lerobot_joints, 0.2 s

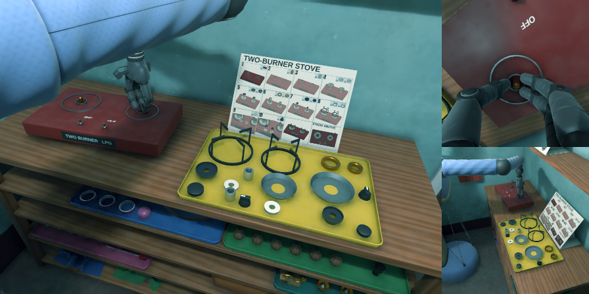R joints 90 15 -104 81 -77 2 94, 836 10 107, 0 0 -100, 46 89 0, 18, tips 0 -21 177, 15 19 178, -15 20 178. Torso joints 750. Base. Camera 13 -562 677, 75 24 -61, 33 -94 5
{"j1.pos": 90.0, "j2.pos": 15.1, "j3.pos": -103.7, "j4.pos": 81.0, "j5.pos": -76.7, "j6.pos": 1.8, "j7.pos": 93.7, "grip.pos": 12, "thumb_x.pos": 0.0, "thumb_y.pos": -21.3, "thumb_z.pos": 176.7, "index_x.pos": 15.2, "index_y.pos": 19.2, "index_z.pos": 178.2, "middle_x.pos": -15.2, "middle_y.pos": 19.9, "middle_z.pos": 178.0, "t1.pos": 750.4, "forward.pos": 0.0, "left.pos": 0.0, "turn_left.pos": 0.0}

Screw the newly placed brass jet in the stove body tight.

{"j1.pos": 91.5, "j2.pos": 14.8, "j3.pos": -106.4, "j4.pos": 81.1, "j5.pos": -74.5, "j6.pos": 3.6, "j7.pos": 70.2, "grip.pos": 12, "thumb_x.pos": 0.0, "thumb_y.pos": -21.9, "thumb_z.pos": 176.5, "index_x.pos": 15.2, "index_y.pos": 19.5, "index_z.pos": 178.5, "middle_x.pos": -15.2, "middle_y.pos": 20.5, "middle_z.pos": 178.4, "t1.pos": 752.2, "forward.pos": 0.0, "left.pos": 0.0, "turn_left.pos": 0.0}
